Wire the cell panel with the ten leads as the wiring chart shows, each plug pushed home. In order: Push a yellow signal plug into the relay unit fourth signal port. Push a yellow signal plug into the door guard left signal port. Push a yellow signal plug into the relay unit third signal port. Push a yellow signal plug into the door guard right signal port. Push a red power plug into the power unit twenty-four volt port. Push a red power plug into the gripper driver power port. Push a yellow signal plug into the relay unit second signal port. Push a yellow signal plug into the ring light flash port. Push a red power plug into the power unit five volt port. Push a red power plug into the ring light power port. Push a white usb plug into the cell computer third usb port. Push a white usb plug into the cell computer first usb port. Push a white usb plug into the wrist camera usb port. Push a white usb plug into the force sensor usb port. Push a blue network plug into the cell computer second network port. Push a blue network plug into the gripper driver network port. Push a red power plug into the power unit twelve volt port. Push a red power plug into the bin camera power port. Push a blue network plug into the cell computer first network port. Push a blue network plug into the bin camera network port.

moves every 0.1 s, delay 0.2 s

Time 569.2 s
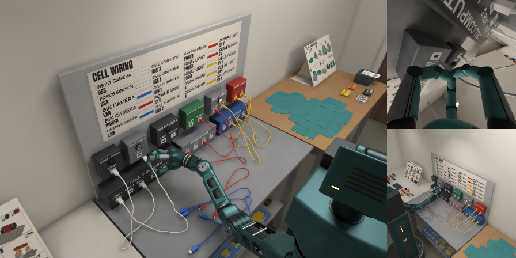C538 R452703453401497485515504401001t500493632i508505640m492505640e541719386

R495500503498494497500
R495500503498494496500
R495499504499496497500
R495499505
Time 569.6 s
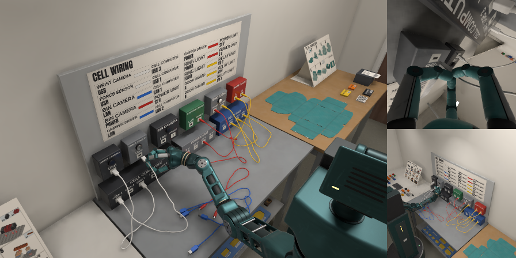C538 R451703453402499479521501402001t500493632i508505640m492505640e540715390

R496499504
R497500503
R499500503500502500500
R500500503500503500500
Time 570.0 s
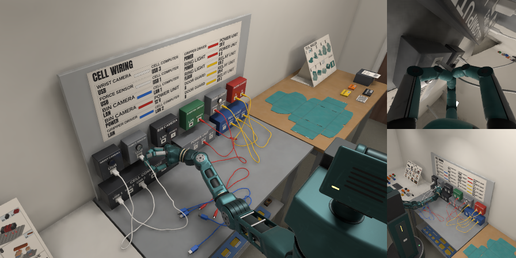C538 R449703455403502476524499403000t500493632i508505640m492505640e539709393

R500500503500503500500
R500500504500504500500
R500500504500504500500
R499500505500504500500t500506496
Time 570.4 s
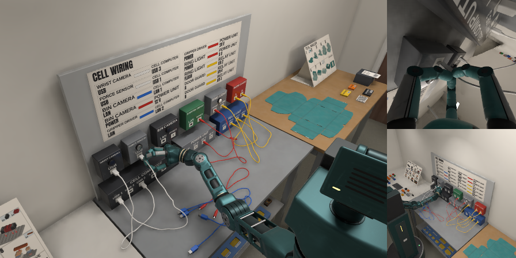C538 R449703455402502478522500402001t500493632i508505640m492505640e539710392

R499500505500504500500
R499501505500504501500m523487479
R498501506500505501500
R498501507500505500500
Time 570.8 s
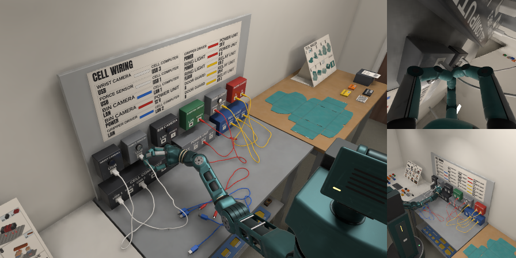C538 R449703456402502483517499402000t500493632i508505640m492505640e538712391

R497500507500505500500t500506496
R496500507500505500500i478487479
R496501506500505500500
R499501501500499500500
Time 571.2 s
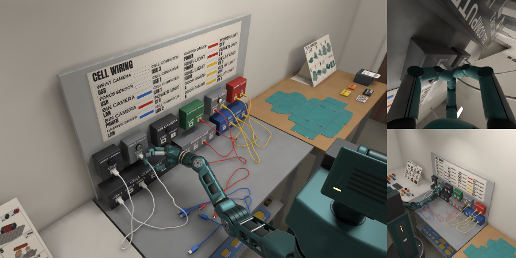C538 R448703457401501488512499401000t500493632i508505640m492505640e538714389

hold
hold
Rt500506495
hold
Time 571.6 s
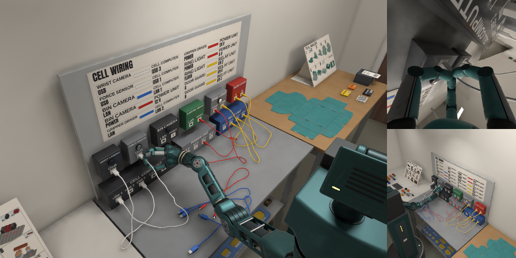C538 R448703457401501488512499401000t500493633i508505640m492505640e538714389

hold
Rt500506496i478487480
R500501500t500503498i484491485m516491485
R501501499t500495502i498499493m502499493
R502501498t500487504i508505496m491505496
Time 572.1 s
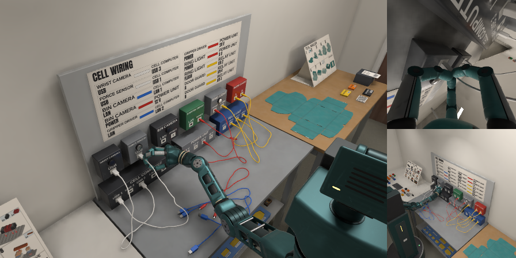C538 R448703457401501489511499401000t500493633i508505640m492505640e538714389

R507500499i510506496m490506496
R512499498t500489503m490506498
R512494495t500496501i504502501m496503501
R513490489t500499500
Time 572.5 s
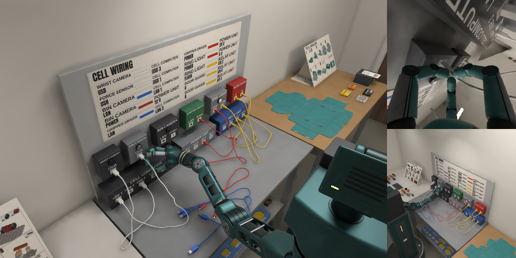C538 R449704457401502489511499401015t500483636i514508635m486508636e539716388

R519487481m501499501
R525487474t500501500
R529490469
R530495468
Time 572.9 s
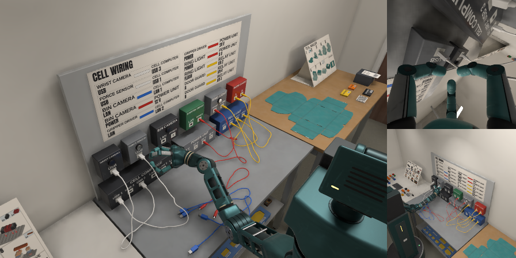C538 R456700452401502489511499401024t500480637i518510636m482510637e543722385

R528498471
R524499475
R517500482
R510500489
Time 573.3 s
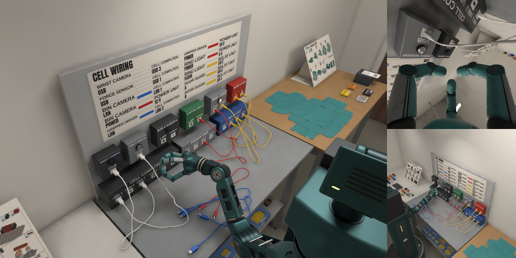C538 R469697439401502490510499401023t500480637i518510636m483510636e550732377

R504500495
hold
hold
R506500496500500496500t500497500i502501500m497501500
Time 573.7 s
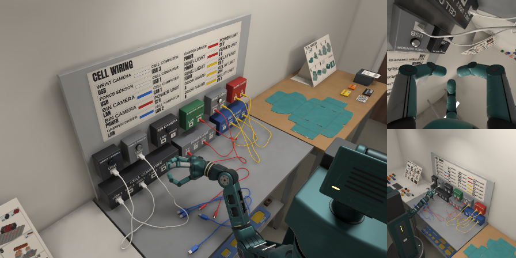C538 R474697434401501489511499401023t500480637i518510636m483510636e553736374

R514499492501501491500
R522497487502502483500t500492500i507504500m493504500
R527497484502502475500t500498500i502501500m498501500
R530499484503502469500t500494500i505503500m495503500
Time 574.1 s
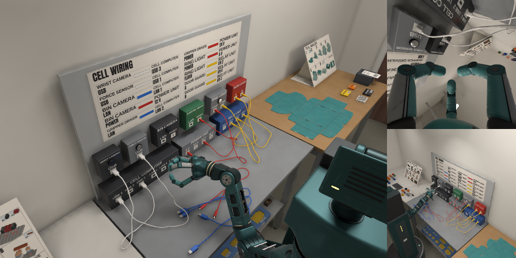C538 R477697433401508490510499401027t500478637i519511636m481511636e554736374

R531503486503503464500t500499500i501501500m499501500
R528508492503503462500t500493500i506503500m494504500
R523514498504503462500t500499500i501501500m499501500
R518520504507503463500t500495502i505503503m495503503
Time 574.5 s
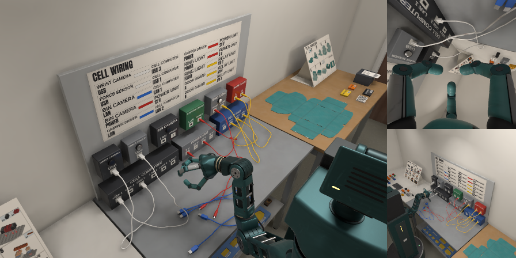C538 R490698426413550496505501400038t500472637i523514636m477514636e552728382

R514524509509504463500t500496502i504502502
R510525514505504463500t500493507i508505509m492505509
R507524517500504462500t500489513i508505512m492505512
R502525524499504462500t500485512i510506510m490506510
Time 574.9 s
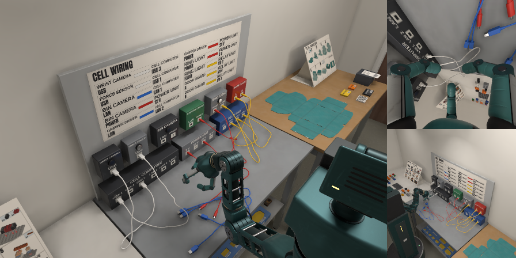C538 R500708429451587508502510400048t500467638i528516638m472516639e540720385

R498527529501503464500t500483507i515509507m485509507
R497532523502502472500t500481502i517510503m483510503
R497534513502501483500t500481501i518510502m482510502
R498528505502500492500i512507500m488507500
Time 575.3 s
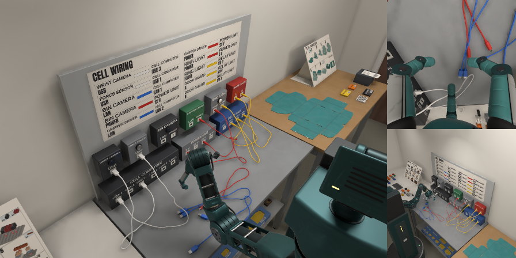C538 R503719438504600509501509400078t500451652i540523651m460523651e528714382

R500518501t500493500i507504500
R500509500
hold
hold
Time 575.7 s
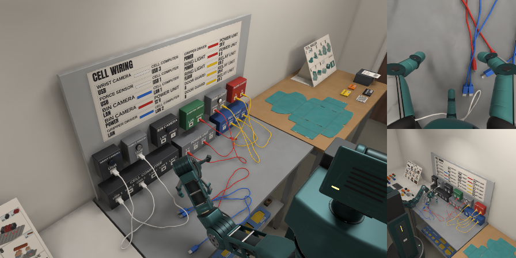C538 R503730442520597511502511401117t500433653i558533653m442533653e526717379

hold
hold
R499506500
R497513499
R496517497
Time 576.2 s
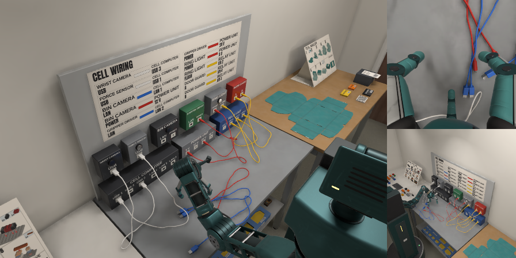C538 R503731442520597511502511401119t500432653i559534653m442534652e526717378

R494518495
R489513490
R484506484
R482502481
